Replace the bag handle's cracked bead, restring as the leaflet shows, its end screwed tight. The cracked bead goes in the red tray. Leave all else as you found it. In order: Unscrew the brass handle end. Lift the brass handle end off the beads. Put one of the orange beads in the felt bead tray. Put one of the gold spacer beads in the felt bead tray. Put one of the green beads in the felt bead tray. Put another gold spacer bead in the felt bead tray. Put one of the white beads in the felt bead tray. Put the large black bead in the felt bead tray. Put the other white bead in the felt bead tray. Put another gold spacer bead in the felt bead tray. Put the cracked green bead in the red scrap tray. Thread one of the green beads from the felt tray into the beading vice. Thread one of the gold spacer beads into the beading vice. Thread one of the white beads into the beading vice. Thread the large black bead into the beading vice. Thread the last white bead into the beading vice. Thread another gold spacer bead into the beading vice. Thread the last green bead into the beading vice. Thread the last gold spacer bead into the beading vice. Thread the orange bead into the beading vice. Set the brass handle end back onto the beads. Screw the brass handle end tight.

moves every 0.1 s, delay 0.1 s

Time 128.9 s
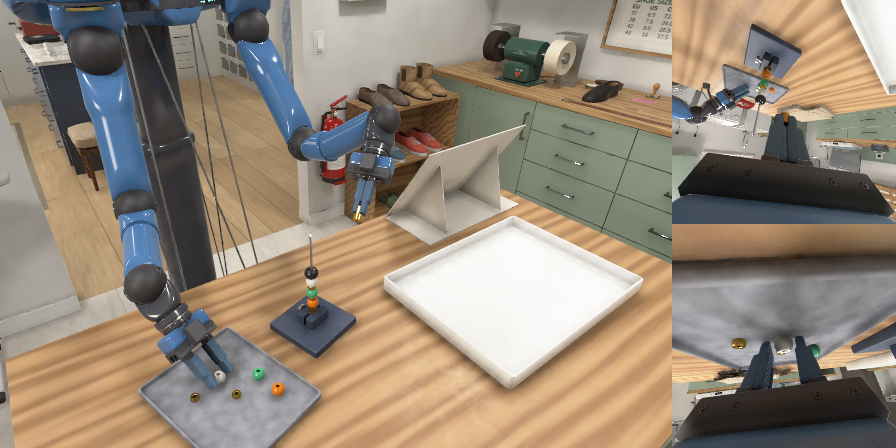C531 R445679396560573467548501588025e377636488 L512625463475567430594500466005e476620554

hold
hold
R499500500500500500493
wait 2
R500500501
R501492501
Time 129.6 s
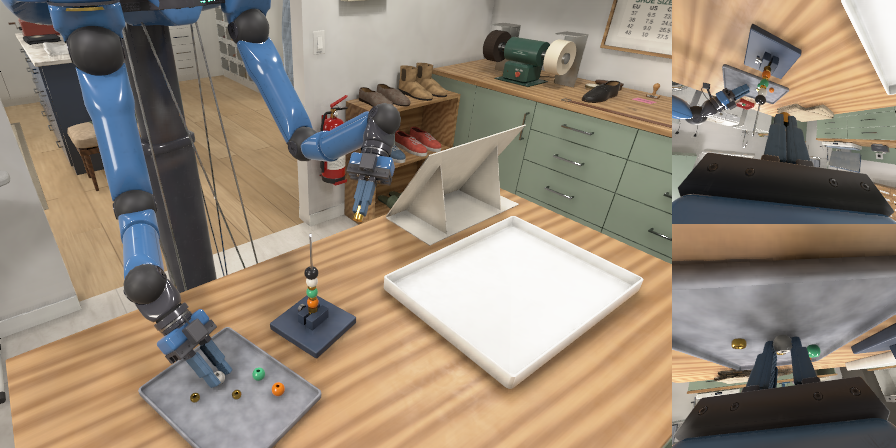C531 R445679396560573467548501588023e377636488 L512625463475567430594500466005e476620554

R502479502
R507466506
R515460513
R522458519
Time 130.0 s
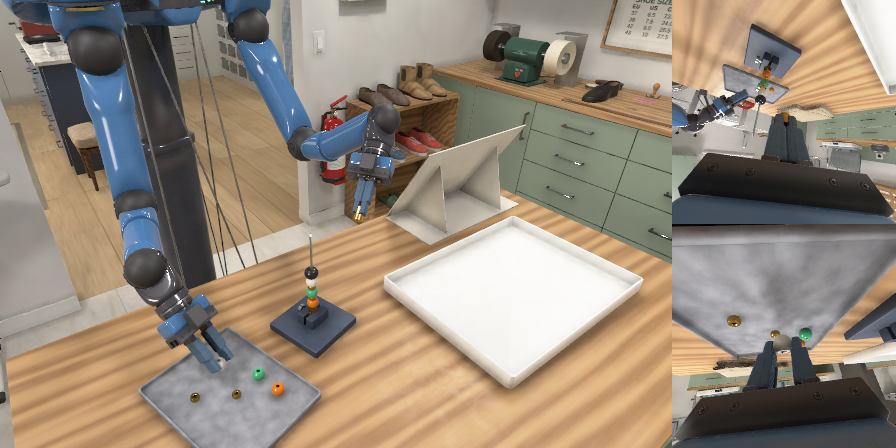C531 R447668398560573467548501588023e377636488 L512625463475567430594500466005e476620554

R524458521
R525459521
R525459521
R525460522
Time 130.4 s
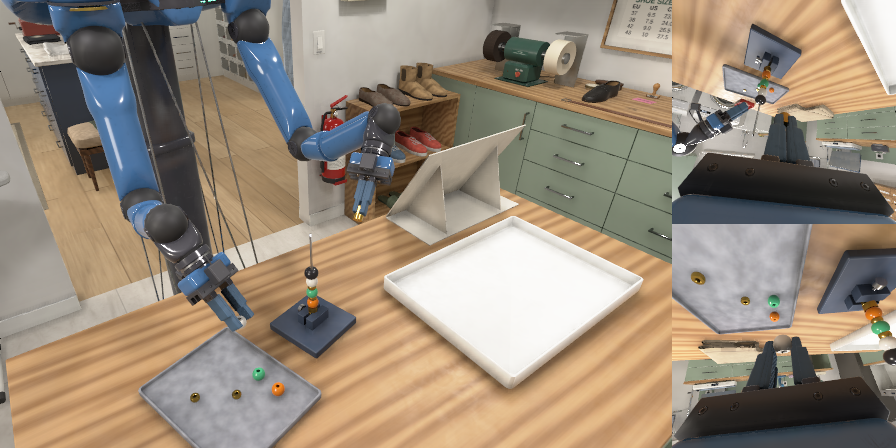C531 R458650407560573467548501588023e381636489 L512625463475567430594500466005e476620554

R525460522
R525459522
R525459521
R525460521
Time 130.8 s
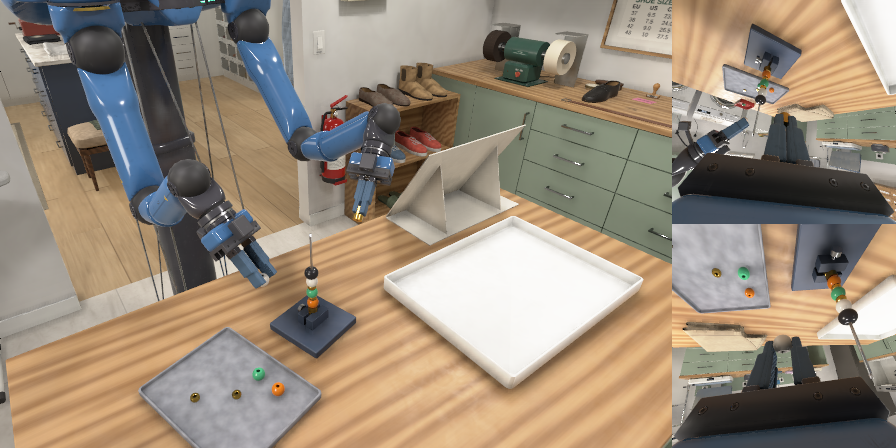C531 R469632417560573467548501588023e388633487 L512625463475567430594500466005e476620554

R526461522
R528465524
R531474527
R529485526
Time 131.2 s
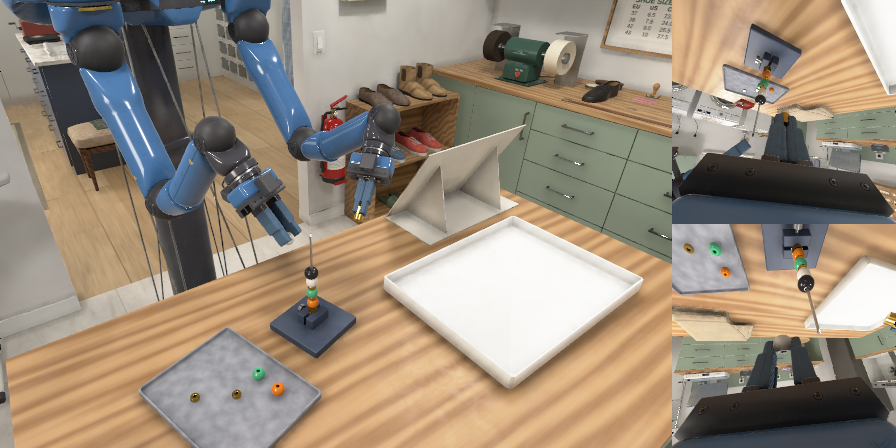C531 R481616427560573467548501588023e399628484 L512625463475567430594500466005e476620554

R523494521
R515501513
R506506505
R500508501
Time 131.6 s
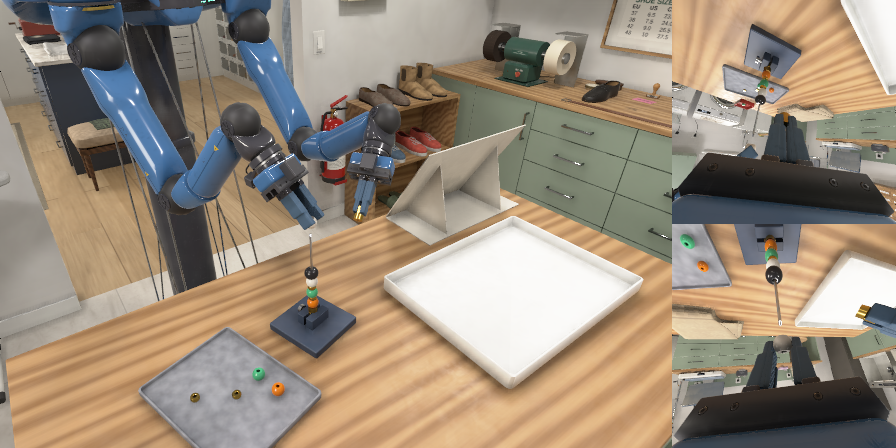C531 R490614435560573467548501588023e406626486 L512625463475567430594500466005e476620554

R498507499501500500500
R499504499
R500502500
R500501501
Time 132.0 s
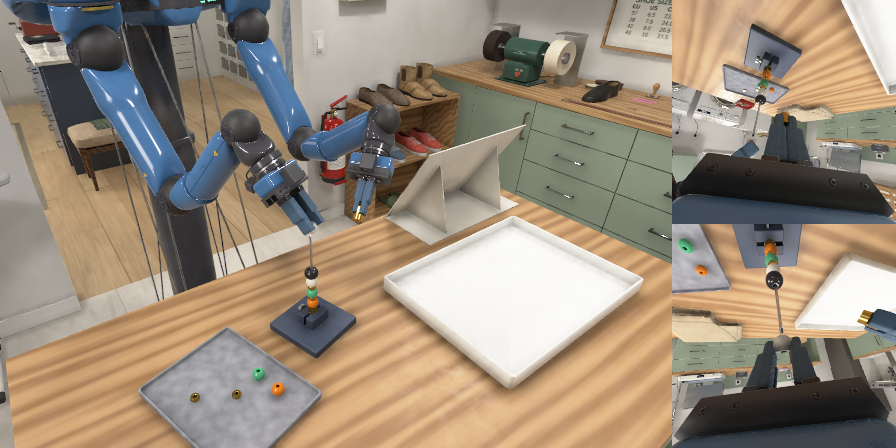C531 R489617435560573468548500588023e405627487 L512625463475567430594500466005e476620554

hold
hold
hold
R499503500
R499507500
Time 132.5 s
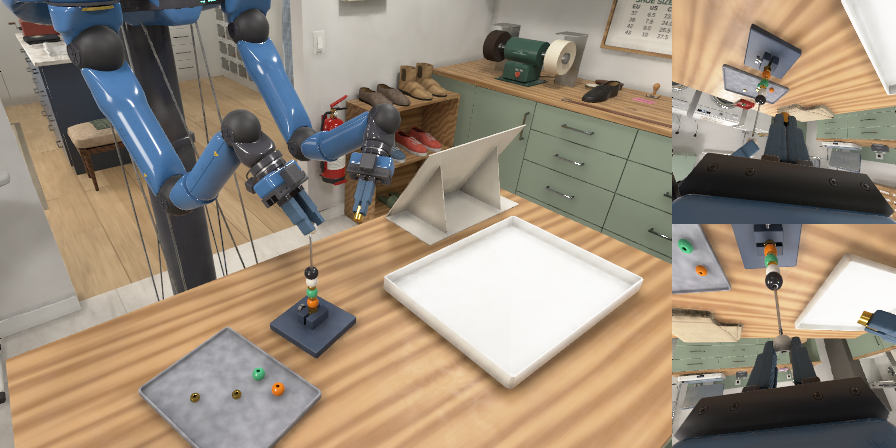C531 R490617435560573467548500588023e404627487 L512625463475567430594500466005e476620554

R499511500
R499515500
R500523500
R499532501
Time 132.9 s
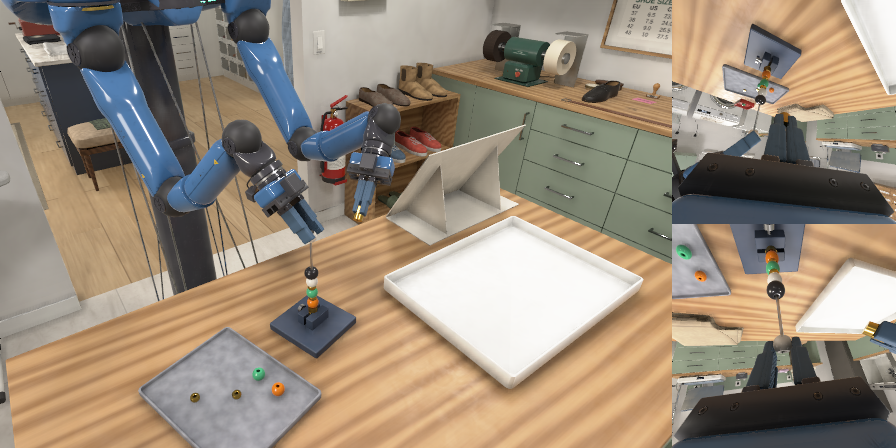C531 R489623435560573468548500588023e402629489 L512625463475567430594500466005e476620554

R499534501
R500530500
R500520500
R499511500500500500519
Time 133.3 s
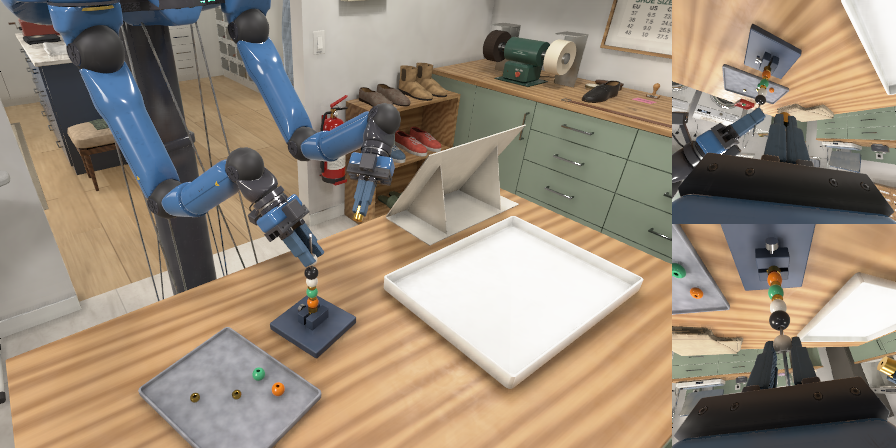C531 R489637435560573468548500588023e396632493 L512625463475567430594500466005e476620554

R499505501
R500502501
R500500500
hold
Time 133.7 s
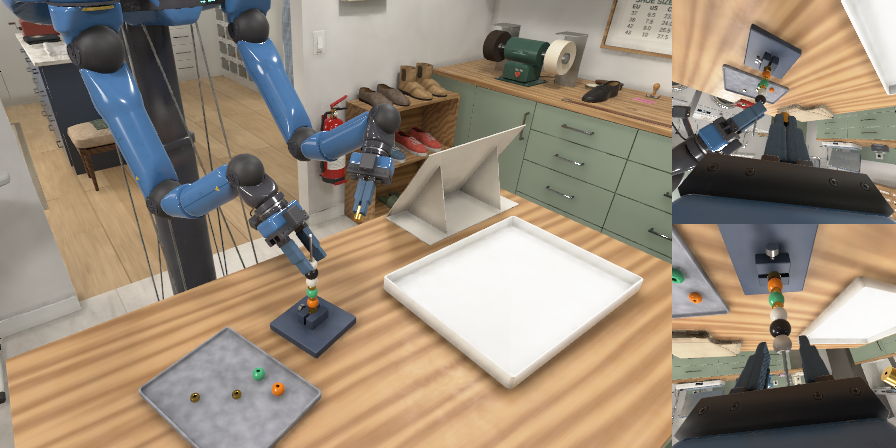C531 R489640435560573468548500588042e395633493 L512625463475567430594500466005e476620554

hold
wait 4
R486500507
R471502510
R462509499
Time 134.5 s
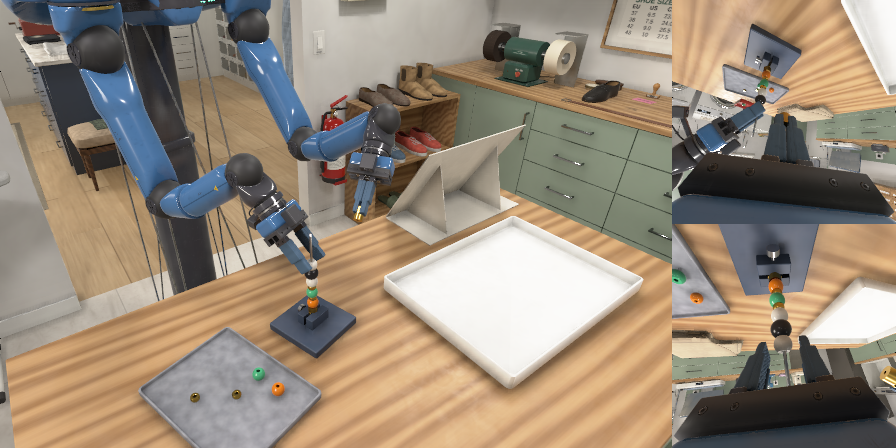C531 R487639436560573468548500588042e393634494 L512625463475567430594500466005e476620554

R459515484
R462519471
R466522464
R468523461
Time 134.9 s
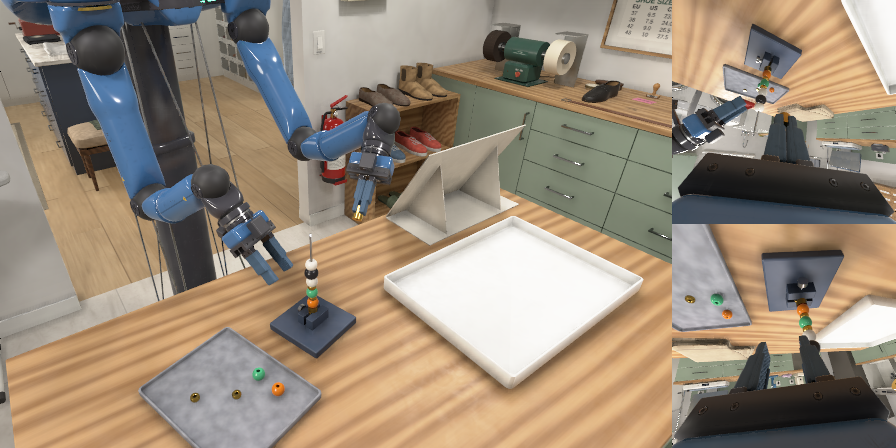C531 R470645430560573468548500588042e382637498 L512625463475567430594500466005e476620554

R468523461
R468521462
R468521462
R468521462
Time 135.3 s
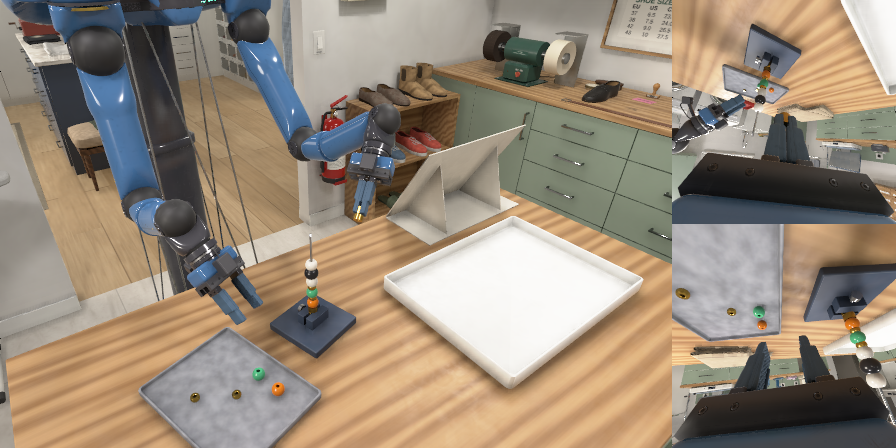C531 R456655413560573468548500588042e378637494 L512625463475567430594500466005e476620554

R468522462
R469521462499500500500
R470520464
R477515472
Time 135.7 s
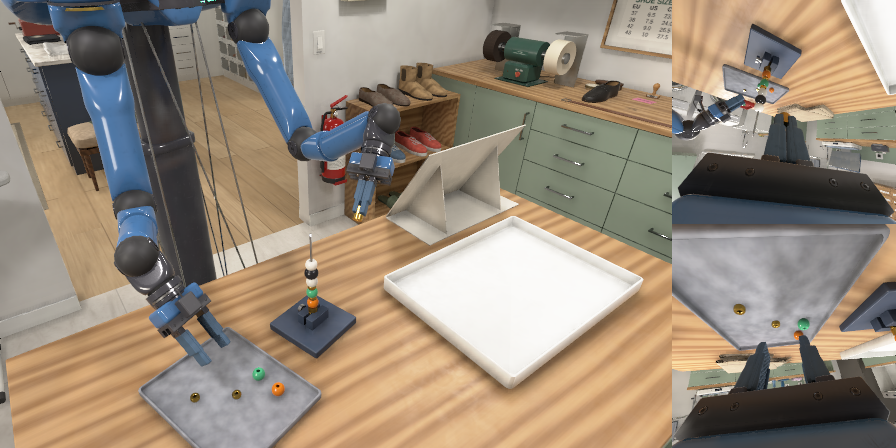C531 R442665395560573468547500588042e376636487 L512625463475567430594500466005e476620554

R485509483500501500500
R492505492
R496502496
hold
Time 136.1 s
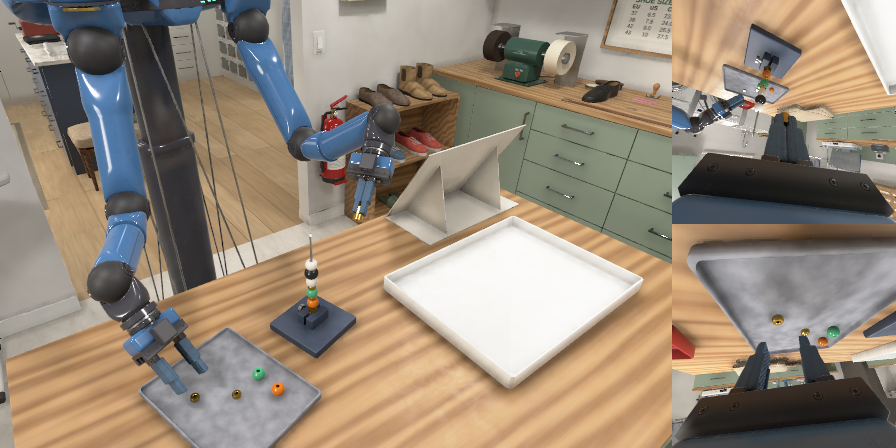C531 R435670386560573468548500588042e375634481 L512625463475567430594500466005e476620554

hold
R500500500
hold
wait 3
R502511499
